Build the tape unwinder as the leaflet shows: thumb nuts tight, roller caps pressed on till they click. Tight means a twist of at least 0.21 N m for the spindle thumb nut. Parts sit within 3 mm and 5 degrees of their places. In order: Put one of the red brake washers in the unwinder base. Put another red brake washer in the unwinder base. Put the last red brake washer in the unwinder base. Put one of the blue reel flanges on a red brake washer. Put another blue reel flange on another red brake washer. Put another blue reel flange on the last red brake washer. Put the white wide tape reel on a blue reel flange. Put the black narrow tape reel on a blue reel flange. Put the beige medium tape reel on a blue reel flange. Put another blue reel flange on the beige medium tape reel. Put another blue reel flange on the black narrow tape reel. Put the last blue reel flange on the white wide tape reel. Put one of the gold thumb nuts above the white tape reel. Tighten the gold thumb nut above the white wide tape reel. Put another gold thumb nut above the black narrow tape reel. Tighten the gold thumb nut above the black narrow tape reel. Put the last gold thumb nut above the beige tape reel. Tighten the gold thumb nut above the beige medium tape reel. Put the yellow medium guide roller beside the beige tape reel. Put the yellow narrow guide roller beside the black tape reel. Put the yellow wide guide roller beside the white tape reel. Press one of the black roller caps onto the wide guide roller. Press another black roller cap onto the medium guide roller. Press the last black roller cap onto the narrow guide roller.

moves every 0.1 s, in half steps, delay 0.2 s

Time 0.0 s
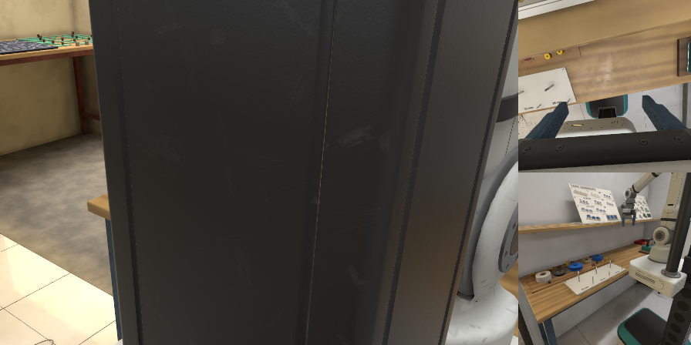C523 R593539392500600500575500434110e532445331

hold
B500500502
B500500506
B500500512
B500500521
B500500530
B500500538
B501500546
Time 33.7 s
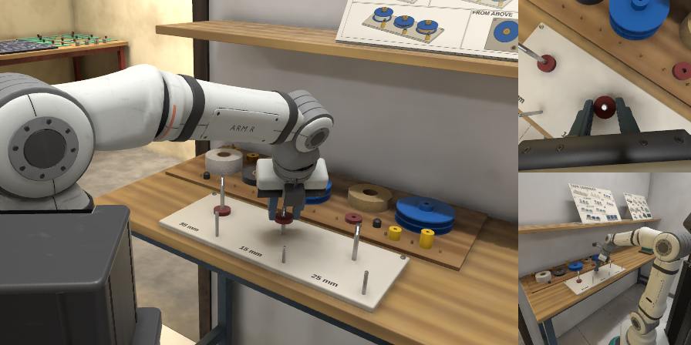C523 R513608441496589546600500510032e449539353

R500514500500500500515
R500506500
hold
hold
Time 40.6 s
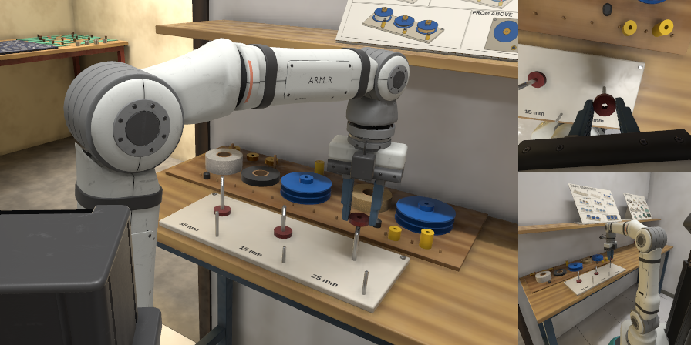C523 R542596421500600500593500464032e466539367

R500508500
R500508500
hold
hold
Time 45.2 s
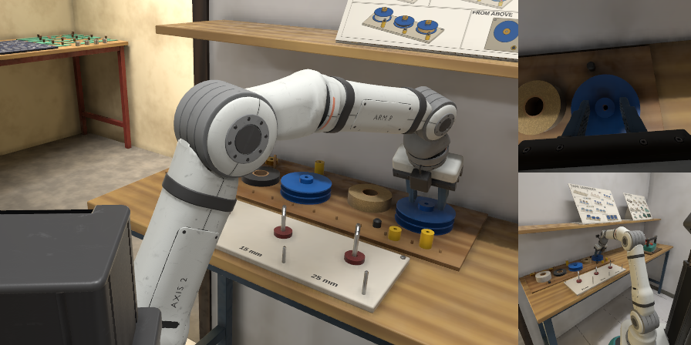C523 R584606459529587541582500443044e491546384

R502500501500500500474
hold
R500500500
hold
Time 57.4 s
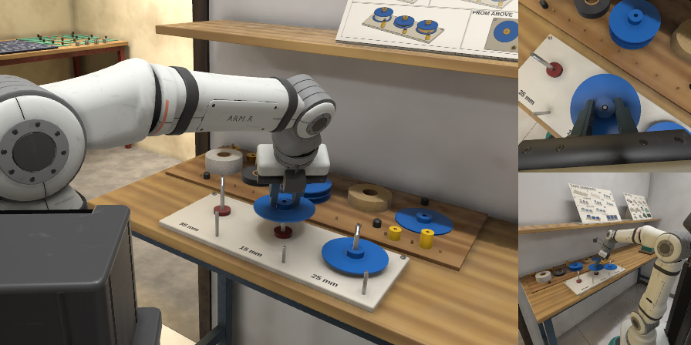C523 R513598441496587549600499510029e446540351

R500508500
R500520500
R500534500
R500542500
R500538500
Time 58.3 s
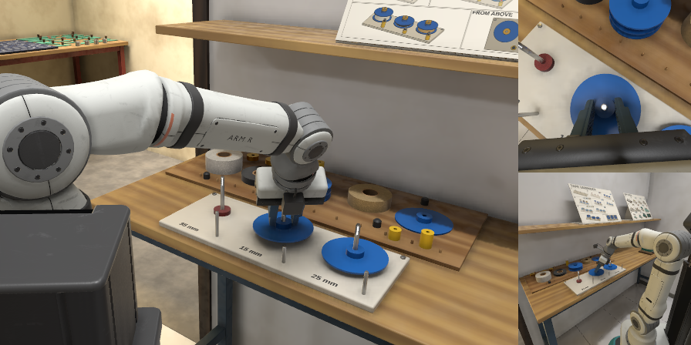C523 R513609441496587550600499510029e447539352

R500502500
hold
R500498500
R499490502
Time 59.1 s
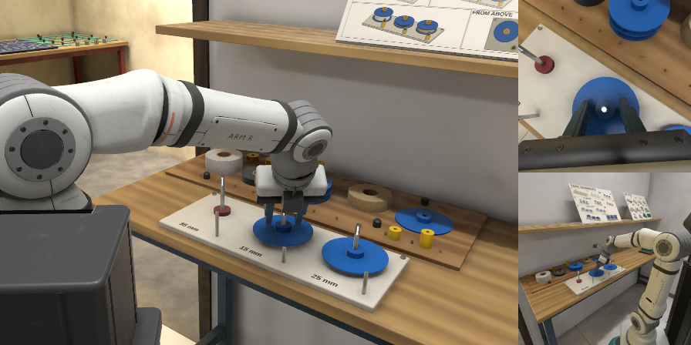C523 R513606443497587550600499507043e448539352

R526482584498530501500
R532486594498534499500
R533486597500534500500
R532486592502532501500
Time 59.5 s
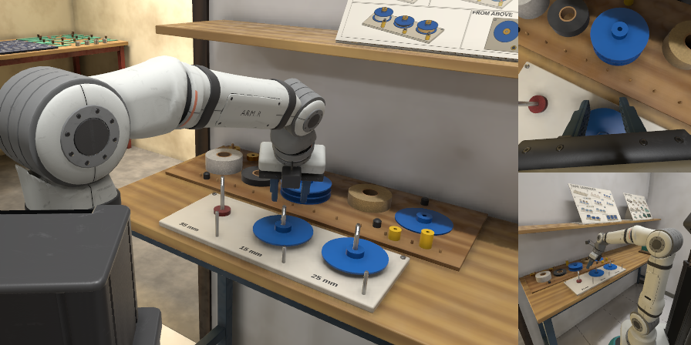C523 R518602460507588547599499487043e457538360

R532488586502530499500
R526490576502528499500
R523494565502524499500
R519496551504518499500
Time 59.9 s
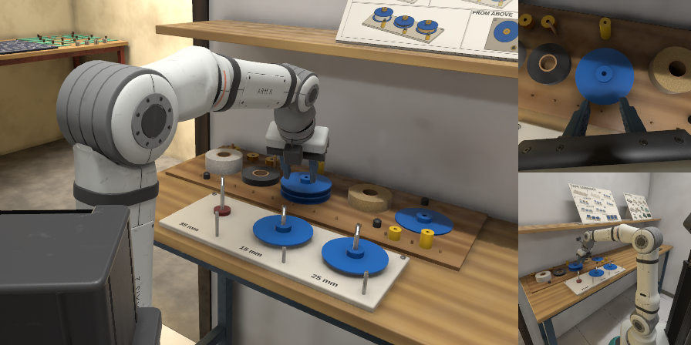C523 R525600478517588545594500465043e466539374

R514498539504514499500
R509502526502510499500
R506506516
R502504507500502500500
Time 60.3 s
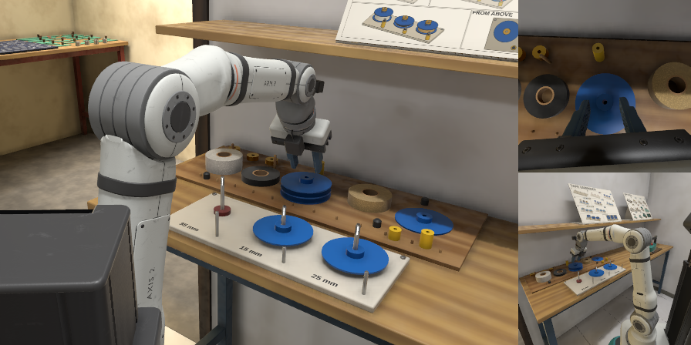C523 R528599487523587544589500455043e469541381

hold
hold
hold
R500506500
R500514500
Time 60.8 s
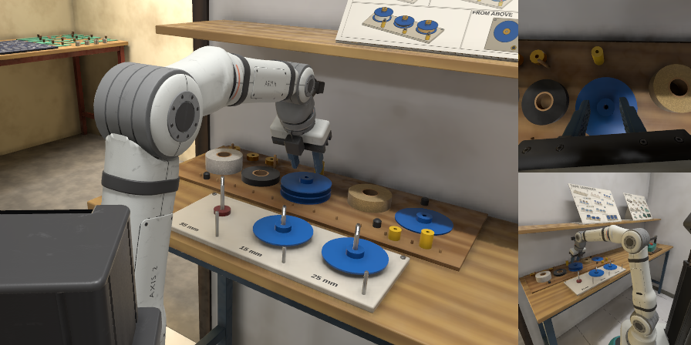C523 R528600488523587544589500454043e469541382

R500522500
R500524500
R500520500
R500514500
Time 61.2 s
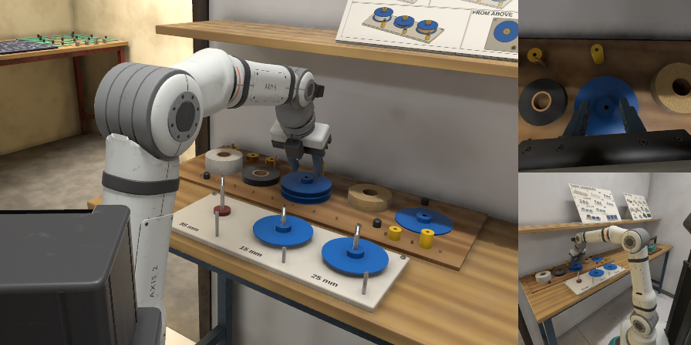C523 R528603488523587544589500454043e470541382

hold
hold
hold
R500500500500500500475
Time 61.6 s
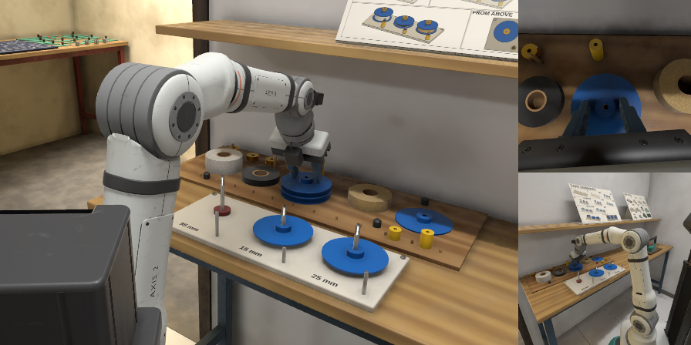C523 R528606488523587544589500454043e470541382

hold
hold
hold
hold
hold
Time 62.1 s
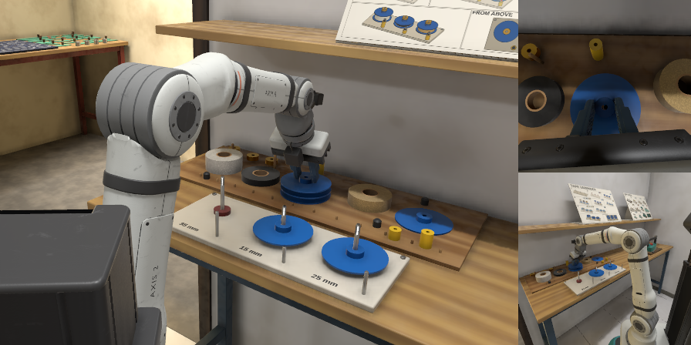C523 R528606488523587544589500454029e470541382

R500492500
R500480500
R491468493500502500500
R478462483500504500500
R454456470500508500500
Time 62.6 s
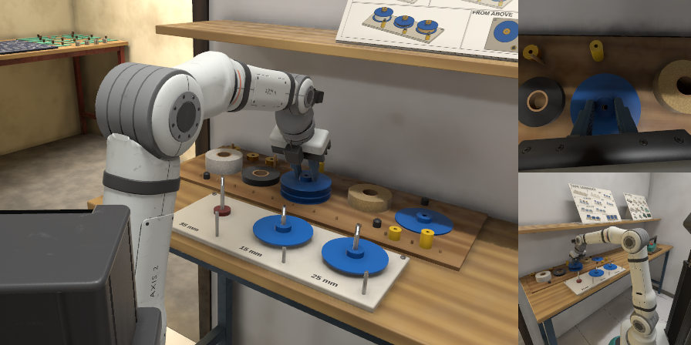C523 R528603488523587544589500454029e469541381

R433458456500512500500
R415462447500514500500
R410464443500516500500
R408468443499516502500
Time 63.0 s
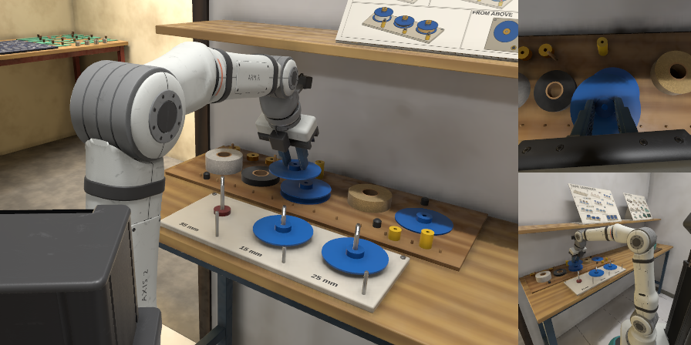C523 R517595481526587543585500448029e462539370

R411472441499516502500
R416480445500514500500
R424490452498512499500
R438502462498510501500
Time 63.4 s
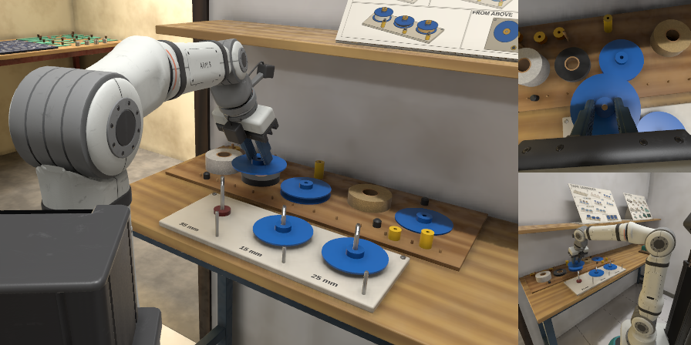C523 R498589469531586540579500438029e457539354

R454512472499508502500
R470516481499506502500
R486514492
R496510499
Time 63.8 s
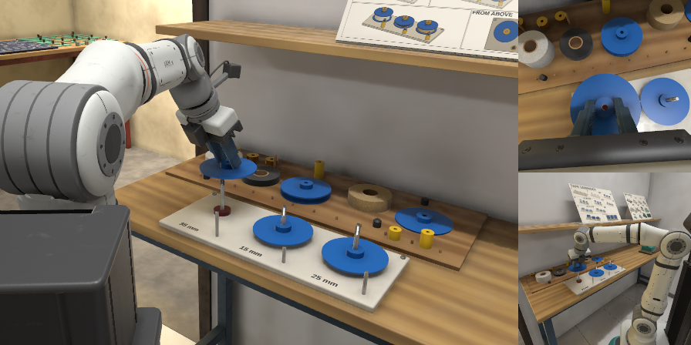C523 R486589461534586537574500433029e457539347

hold
hold
hold
R500500500
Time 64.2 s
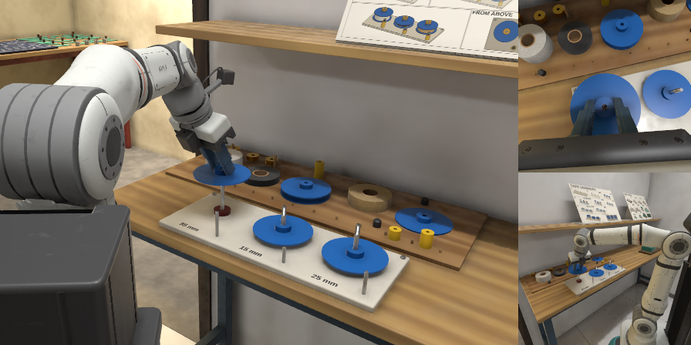C523 R485591461533587537574500433029e457539347

R500502500
R501506498
R501508498
R500508500
R500506500
R498504499
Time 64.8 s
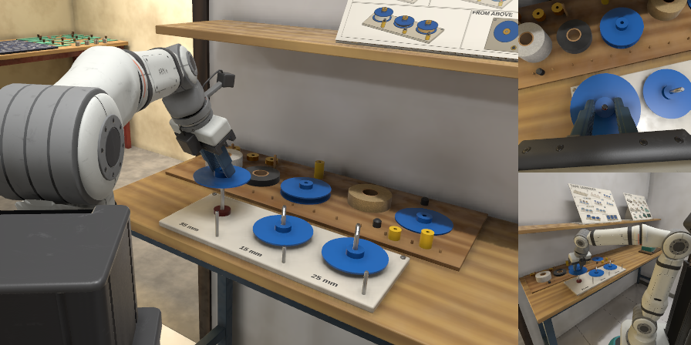C523 R485593461533587537574500433029e457539347

hold
hold
R500510500
R500520500
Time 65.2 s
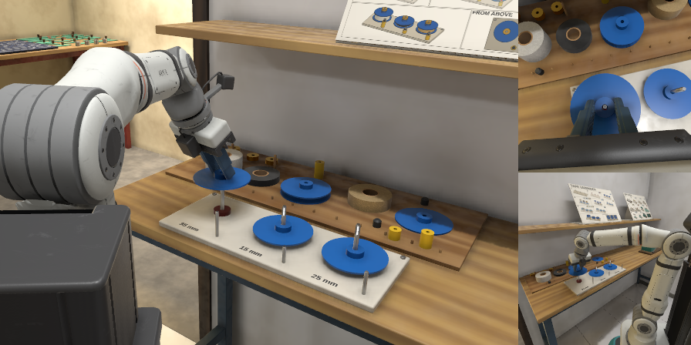C523 R485593461534587537574500433029e457539347

R500534500
R500542500
R500546500
R498544499
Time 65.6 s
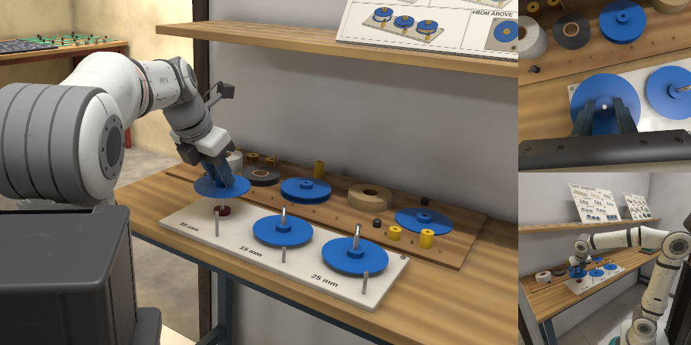C523 R485600461533587537574500433029e457539348

R498538499
R498528499
R500518500
R500512500500500500514
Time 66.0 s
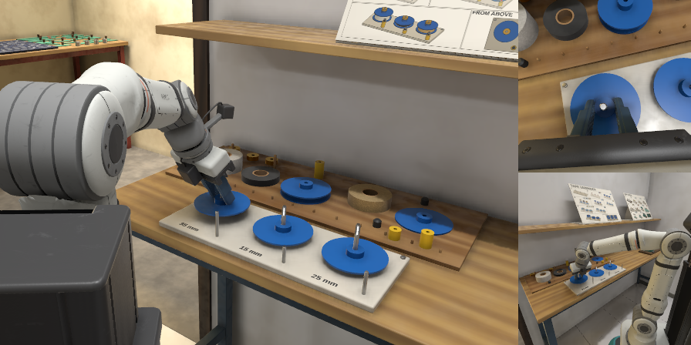C523 R485608461534587537574500433029e458539349

hold
hold
hold
R500498500
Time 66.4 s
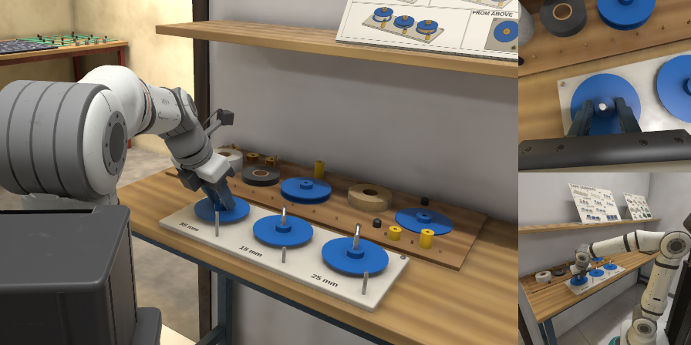C523 R485609461534587537574500433043e458539349

R500488500
R503478503
R512472516502498501500
R520476533501498502510
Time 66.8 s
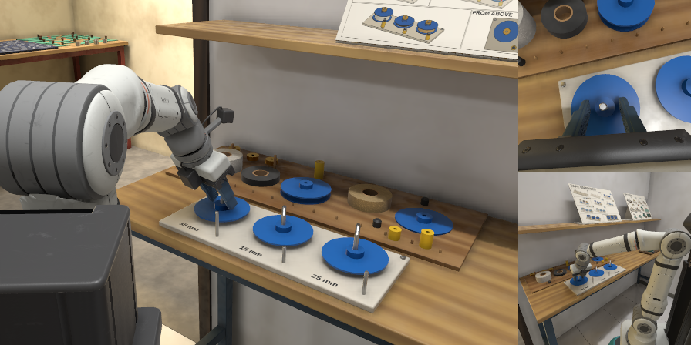C523 R485607461534587537574500433043e457539349

R518480555501498502500
R508488569500498500524
R499492577
R493494577502498501526
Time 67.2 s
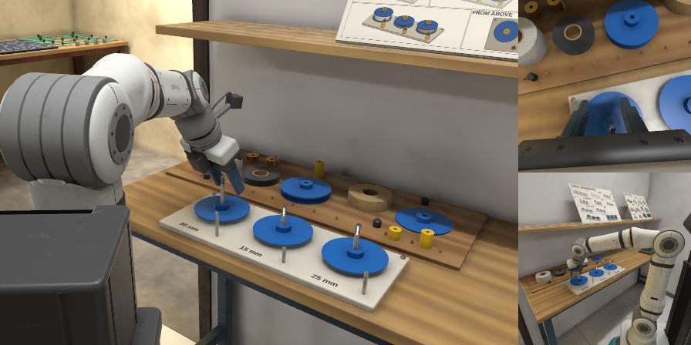C523 R488603471532587538575501434055e458538358

R490496578
R488496578501500498522
R488496578
R488496578500500500514
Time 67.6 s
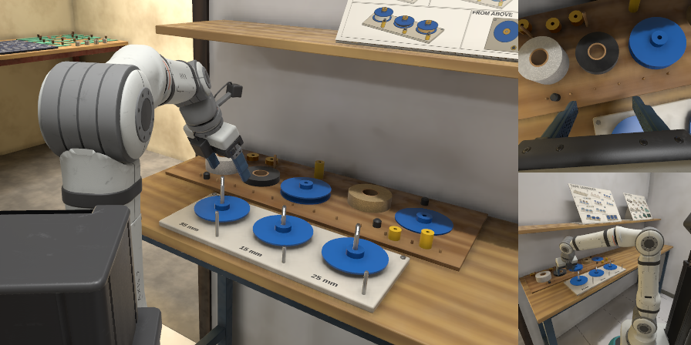C523 R487602488532587538575501434090e460539374

R488496578
R488498580
R487498582
R487500582501498498500
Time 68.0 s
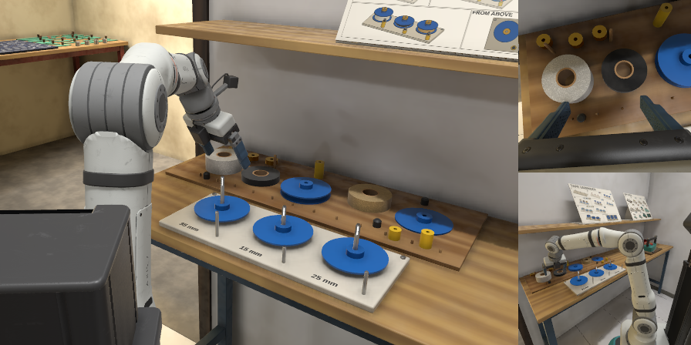C523 R484601505532587538575501434104e460542390

R489504570
R493508554
R496508536
R498508520500500500500
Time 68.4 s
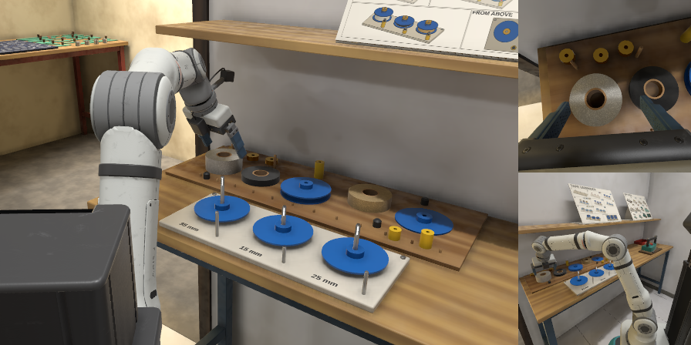C523 R482602519532587538576500435104e460548405

R500504508
hold
hold
hold
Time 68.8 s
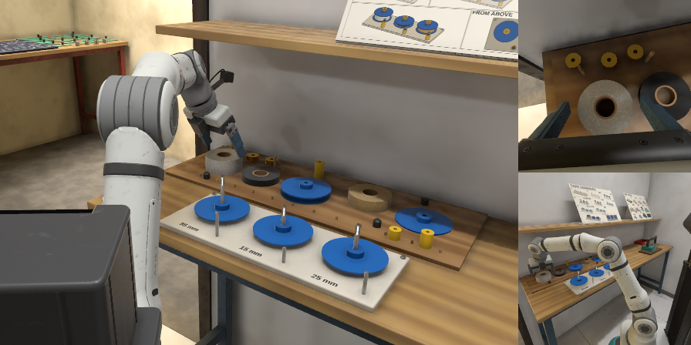C523 R482603522532587538576500434104e460549408

hold
R501508498
R501516498
R500522500
R500524500
R498522499
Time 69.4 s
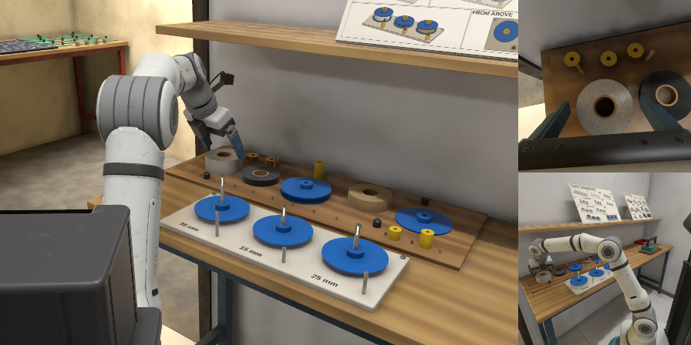C523 R482605522532587538576500434104e460549408

R500514500
R500506500
hold
hold
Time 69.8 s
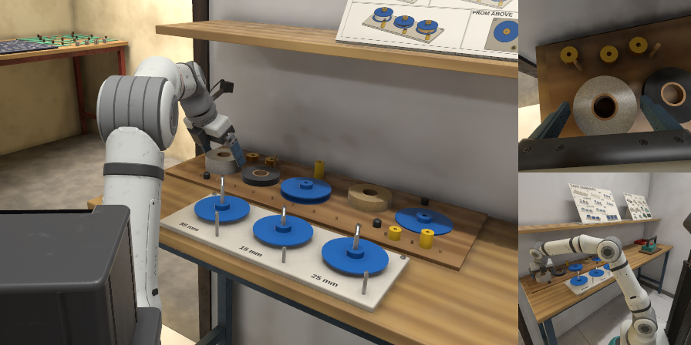C523 R482609522532587538576500435104e460549408

R500500500500500500474
hold
hold
hold
hold
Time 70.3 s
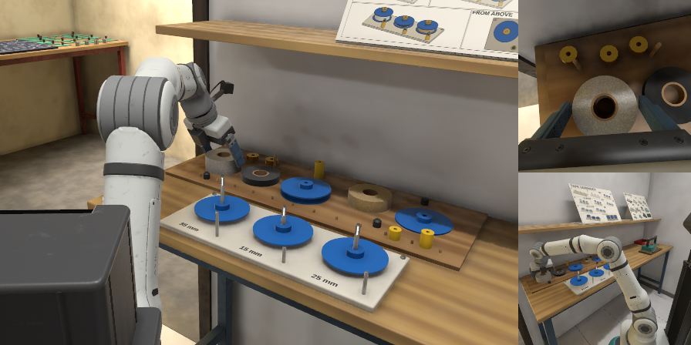C523 R482609522532587538576500435090e460549408

hold
R501492498
R499480496
R499466483
